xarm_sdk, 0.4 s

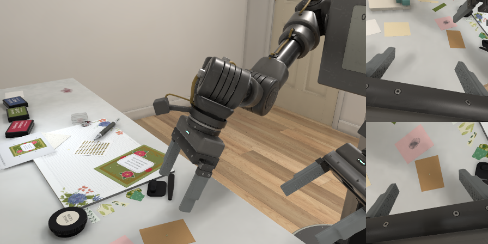R 731 -47 114, 41 -11 -91, -26 -97 0, 110. L 624 154 141, 74 -38 -56, -46 -89 0, 110. Camera 1020 387 473, -53 -75 -40, -82 57 0
right.set_servo_cartesian([730.8, -47.4, 114.1, 180.0, -25.1, -14.9])
right.set_gripper_position(850)
left.set_servo_cartesian([623.9, 154.0, 140.9, -179.6, -56.0, -27.6])
left.set_gripper_position(848)

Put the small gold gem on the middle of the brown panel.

finish()
